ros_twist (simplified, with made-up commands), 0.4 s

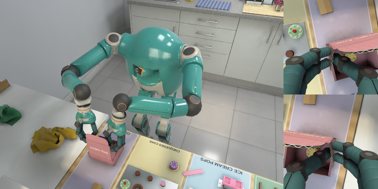R 631 -86 126, 33 13 -94, 26 -97 -4, 0, tips 0 -5 145, 12 9 146, -12 11 146. L 626 44 129, 32 -12 -94, -24 -97 4, 0, tips 0 8 145, 12 -6 146, -12 -6 147. Base. Camera 1040 400 931, -66 -32 -68, -40 91 -4

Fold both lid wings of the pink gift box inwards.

right_twist: {linear: {x: -0.019, y: 0.013, z: -0.006}, angular: {x: 0.23, y: -0.19, z: -0.61}}
right_gripper: {position: 0.000}
right_thumb: {thumb_x: 0.000, thumb_y: 0.000, thumb_z: 0.000}
right_index: {index_x: 0.000, index_y: 0.000, index_z: 0.000}
right_middle: {middle_x: 0.000, middle_y: 0.000, middle_z: 0.000}
left_twist: {linear: {x: -0.020, y: -0.014, z: -0.007}, angular: {x: -0.22, y: -0.21, z: 0.61}}
left_gripper: {position: 0.000}
left_thumb: {thumb_x: 0.000, thumb_y: 0.000, thumb_z: 0.000}
left_index: {index_x: 0.000, index_y: 0.000, index_z: 0.000}
left_middle: {middle_x: 0.000, middle_y: 0.000, middle_z: 0.000}
cmd_vel: {linear: {x: 0.000, y: 0.000}, angular: {z: 0.000}}
